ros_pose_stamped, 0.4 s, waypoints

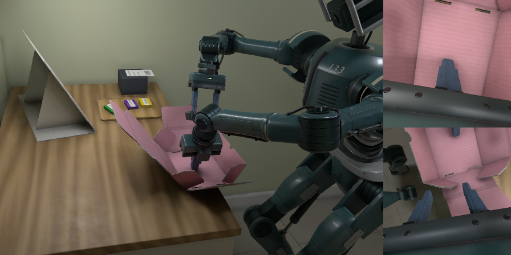R 438 -126 923, 12 33 -94, 99 -2 12, 57. L 502 22 817, 1 -39 -92, -100 -1 -1, 0. Base. Camera 837 1043 1464, -27 -86 -44, -96 26 7
right_pose: {position: {x: 0.4376, y: -0.1259, z: 0.9234}, orientation: {x: -0.695, y: -0.696, z: -0.163, w: 0.076}}
right_gripper: {position: 0.0568}
left_pose: {position: {x: 0.5020, y: 0.0218, z: 0.8175}, orientation: {x: 0.694, y: -0.692, z: 0.146, w: 0.136}}
left_gripper: {position: 0.0000}
base: {forward: 0.0000, left: 0.0000, turn_left: 0.000}

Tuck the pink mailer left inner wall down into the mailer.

right_pose: {position: {x: 0.4741, y: -0.1225, z: 0.9206}, orientation: {x: -0.696, y: -0.702, z: -0.114, w: 0.102}}
right_gripper: {position: 0.1083}
left_pose: {position: {x: 0.5002, y: 0.0227, z: 0.8005}, orientation: {x: 0.695, y: -0.692, z: 0.137, w: 0.136}}
base: {forward: 0.0000, left: -0.0001, turn_left: 0.000}
